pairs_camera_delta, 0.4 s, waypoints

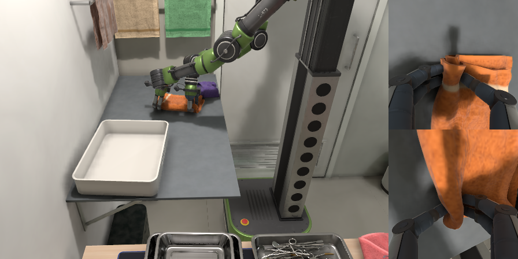R -8 -104 1522, 6 68 73, 23 -72 65, 18, tips 0 -14 139, 12 21 143, -12 21 143. L -176 -130 1559, -19 63 75, 26 -71 66, 26, tips 0 19 141, 12 -23 144, -12 -25 144. Base. Camera 781, -1 -83 -56

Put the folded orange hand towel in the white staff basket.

R: position x=+3 y=-3 z=+8 grip=-18 thumb thumb_x=+0 thumb_y=+16 thumb_z=-5 index index_x=+0 index_y=-20 index_z=-4 middle middle_x=+0 middle_y=-20 middle_z=-4 | L: position x=+2 y=-3 z=+9 rotation rx=+0.3 ry=+0.0 rz=+0.0 grip=-26 thumb thumb_x=+0 thumb_y=-23 thumb_z=-8 index index_x=+0 index_y=+24 index_z=-6 middle middle_x=+0 middle_y=+25 middle_z=-7 | base forward=+0 left=+0 turn_left=+0.0
